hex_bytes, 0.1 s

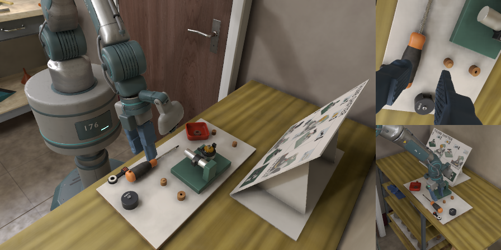R -75 479 473, 20 97 -15, 77 -25 -59, 35. Base. Camera 585, 3 62 78, 100 -5 0

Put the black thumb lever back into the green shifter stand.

71F74E8337E97F382E9D5800800800
